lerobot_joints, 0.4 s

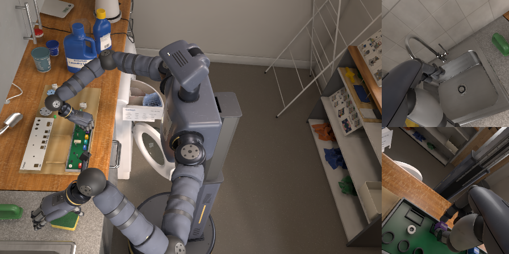R joints 72 38 -91 77 110 -105 -133, 445 -229 53, -10 2 -99, -99 10 10, 3, tips 15 34 124, 16 59 126, 6 44 72, -10 40 64, -21 39 58. L joints 81 72 -42 108 79 -98 29, 489 388 402, 0 0 -100, -100 0 0, 96, tips 15 12 123, 21 -106 124, 4 -106 125, -13 -107 122, -28 -104 102. Torso joints 826. Base. Camera 323 920 1431, -21 -62 -76, -98 17 13
{"right_j1.pos": 72.1, "right_j2.pos": 37.6, "right_j3.pos": -90.9, "right_j4.pos": 77.1, "right_j5.pos": 109.9, "right_j6.pos": -104.9, "right_j7.pos": -133.0, "right_grip.pos": 3, "right_thumb_x.pos": 15.2, "right_thumb_y.pos": 33.5, "right_thumb_z.pos": 124.0, "right_index_x.pos": 15.6, "right_index_y.pos": 59.0, "right_index_z.pos": 125.7, "right_middle_x.pos": 6.4, "right_middle_y.pos": 43.5, "right_middle_z.pos": 71.5, "right_ring_x.pos": -9.6, "right_ring_y.pos": 40.1, "right_ring_z.pos": 63.7, "right_little_x.pos": -21.5, "right_little_y.pos": 39.0, "right_little_z.pos": 57.5, "left_j1.pos": 81.3, "left_j2.pos": 72.2, "left_j3.pos": -41.7, "left_j4.pos": 107.7, "left_j5.pos": 79.1, "left_j6.pos": -97.6, "left_j7.pos": 29.2, "left_grip.pos": 100, "left_thumb_x.pos": 15.1, "left_thumb_y.pos": 12.0, "left_thumb_z.pos": 123.1, "left_index_x.pos": 21.1, "left_index_y.pos": -105.7, "left_index_z.pos": 124.2, "left_middle_x.pos": 4.0, "left_middle_y.pos": -106.2, "left_middle_z.pos": 125.3, "left_ring_x.pos": -12.5, "left_ring_y.pos": -106.9, "left_ring_z.pos": 121.5, "left_little_x.pos": -28.1, "left_little_y.pos": -104.4, "left_little_z.pos": 102.2, "t1.pos": 825.5, "forward.pos": 0.0, "left.pos": 0.0, "turn_left.pos": 0.0}

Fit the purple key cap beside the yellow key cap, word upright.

{"right_j1.pos": 72.4, "right_j2.pos": 37.3, "right_j3.pos": -92.4, "right_j4.pos": 76.0, "right_j5.pos": 110.8, "right_j6.pos": -103.8, "right_j7.pos": -134.0, "right_grip.pos": 0, "right_thumb_x.pos": 15.6, "right_thumb_y.pos": 35.5, "right_thumb_z.pos": 123.4, "right_index_x.pos": 16.6, "right_index_y.pos": 56.6, "right_index_z.pos": 124.6, "right_middle_x.pos": 6.3, "right_middle_y.pos": 43.4, "right_middle_z.pos": 72.3, "right_ring_x.pos": -9.6, "right_ring_y.pos": 40.2, "right_ring_z.pos": 64.4, "right_little_x.pos": -21.3, "right_little_y.pos": 39.0, "right_little_z.pos": 57.5, "left_j1.pos": 81.2, "left_j2.pos": 72.3, "left_j3.pos": -41.7, "left_j4.pos": 107.7, "left_j5.pos": 79.1, "left_j6.pos": -97.5, "left_j7.pos": 29.2, "left_grip.pos": 100, "left_thumb_x.pos": 15.1, "left_thumb_y.pos": 12.0, "left_thumb_z.pos": 123.1, "left_index_x.pos": 21.1, "left_index_y.pos": -105.7, "left_index_z.pos": 124.2, "left_middle_x.pos": 4.0, "left_middle_y.pos": -106.2, "left_middle_z.pos": 125.3, "left_ring_x.pos": -12.5, "left_ring_y.pos": -106.9, "left_ring_z.pos": 121.5, "left_little_x.pos": -28.1, "left_little_y.pos": -104.4, "left_little_z.pos": 102.2, "t1.pos": 826.0, "forward.pos": 0.0, "left.pos": 0.0, "turn_left.pos": 0.0}
